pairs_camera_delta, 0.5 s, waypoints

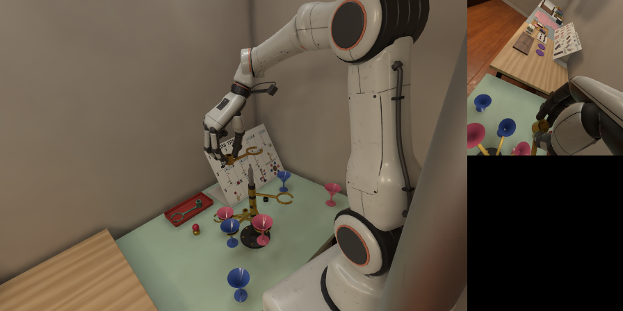R -14 -1 801, 13 85 51, -88 34 -34, 18, tips 21 48 176, 34 88 178, 8 85 176, -15 61 80, -31 60 72. Base. Camera 790, -9 -87 -48

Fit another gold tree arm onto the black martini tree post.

position x=+69 y=+2 z=+38 rotation rx=+1.8 ry=+1.6 rz=-1.0 grip=-15 thumb thumb_x=+3 thumb_y=+20 thumb_z=-6 index index_x=-2 index_y=-14 index_z=-4 middle middle_x=+0 middle_y=-7 middle_z=-3 ring ring_x=+0 ring_y=+0 ring_z=+0 little little_x=+1 little_y=+0 little_z=+0 | base forward=+0 left=+0 turn_left=+0.0
